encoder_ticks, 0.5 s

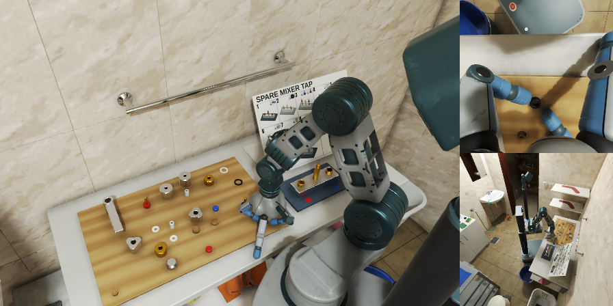R joints 114 -104 24 135 0 21 -23, 264 -200 -3, 0 0 -100, 98 22 0, 27, tips 0 -23 127, 124 0 138, 0 23 127, -124 0 138. Torso joints 595. Base. Camera 55 463 916, 34 -66 -67, -88 -47 2
3347,864,2318,3582,2048,2292,1791,27,0,-23,127,124,0,138,0,23,127,-124,0,138,595,0,0,2048

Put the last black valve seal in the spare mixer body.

3347,863,2317,3583,2049,2292,1791,14,0,-15,127,124,0,138,0,16,127,-124,0,139,595,0,0,2048
